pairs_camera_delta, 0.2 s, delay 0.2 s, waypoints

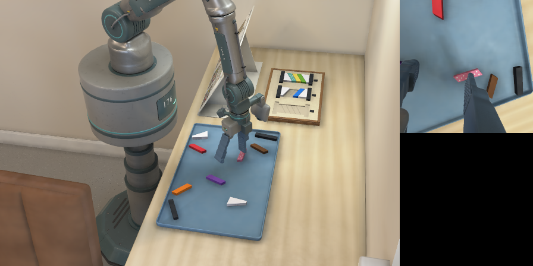R 140 54 1789, 9 75 65, 79 -45 41, 85. Base. Camera 1992, -5 -78 -63

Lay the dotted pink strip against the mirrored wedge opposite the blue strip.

position x=-1 y=-18 z=-5 rotation rx=-0.1 ry=-9.7 rz=-8.6 grip=-24 | base forward=+0 left=+1 turn_left=+0.0
